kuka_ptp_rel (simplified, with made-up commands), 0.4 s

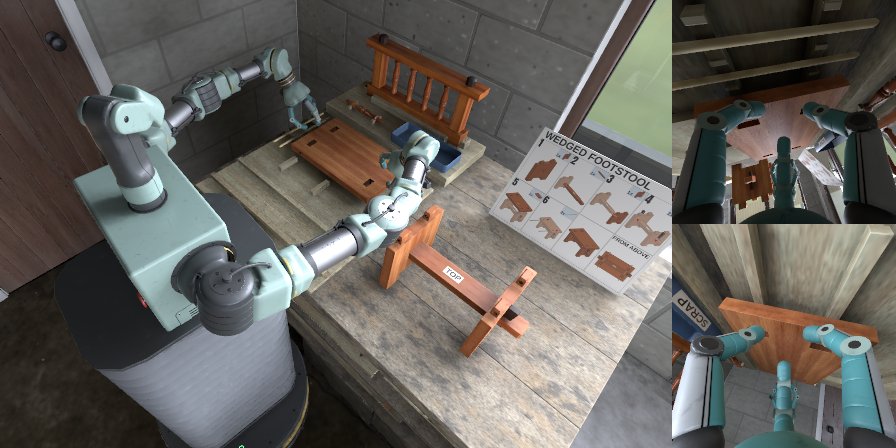R joints 81 7 -77 39 -106 77 26, 707 3 894, 19 49 -85, -93 36 0, 50, tips 0 -33 146, 28 17 147, -29 17 146. L joints 75 42 -66 43 -107 91 0, 672 367 893, 27 -45 -85, 86 52 0, 50, tips 0 33 146, 29 -16 146, -28 -17 147. Torso joints 336. Base. Camera -39 -584 1790, 42 47 -78, 77 -64 2

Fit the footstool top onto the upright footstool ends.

R: PTP_REL {A1 -2.33, A2 -1.08, A3 0.15, A4 -2.39, A5 0.20, A6 -2.38, A7 -0.91}
R: GRIP(50.4)
L: PTP_REL {A1 -2.58, A2 -1.24, A3 0.65, A4 -1.88, A5 0.83, A6 -2.72, A7 -0.96}
L: GRIP(50.5)
